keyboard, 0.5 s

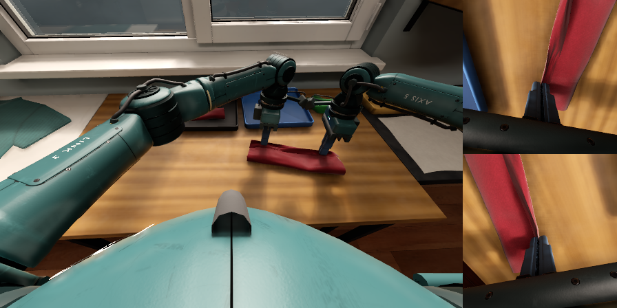R 282 403 337, -3 98 -17, 20 17 96, 2. L 105 402 375, -4 98 -17, -20 -18 -96, 2. Base. Head 0 52. Camera 435, 0 78 62, 100 0 0

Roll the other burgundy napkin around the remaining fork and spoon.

R> d2 f9 w8 x2 L> d2 f10 w7 x2
